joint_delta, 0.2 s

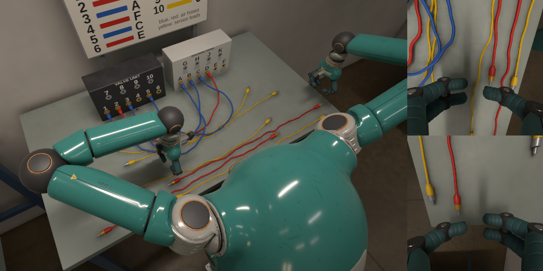R joints 81 129 -74 120 105 -70 12, 323 -520 70, 2 -8 -100, 100 1 1, 21, tips 0 -20 130, 12 19 131, -12 18 131. L joints 114 73 -78 141 100 -87 92, 329 168 70, 1 8 -100, -100 2 -1, 21, tips 0 19 129, 12 -18 131, -12 -19 130. Torso joints 410. Base. Camera -64 307 850, 46 -31 -83, -53 -85 3

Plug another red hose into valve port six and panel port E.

R501509499509501503500501t500500500i500500500m500500500 L502504502509501501505501t500500500i500500500m500500500 B490502500
